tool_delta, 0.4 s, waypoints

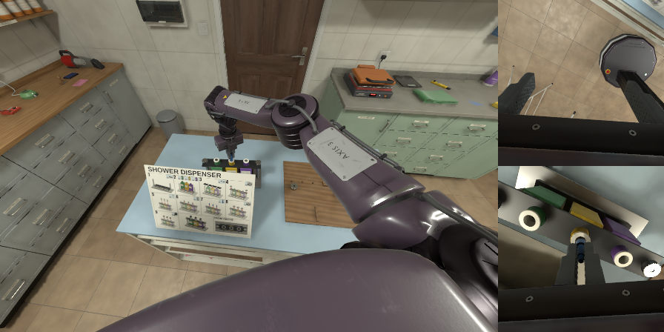R -81 570 506, 0 100 0, 89 0 46, 8. L -540 297 38, 0 100 0, 95 0 30, 110. Base. Head -17 52. Camera 755, 0 79 61, 100 0 0

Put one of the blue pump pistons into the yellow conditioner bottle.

R500499504500500500492 L500499500 B500500500 E501500
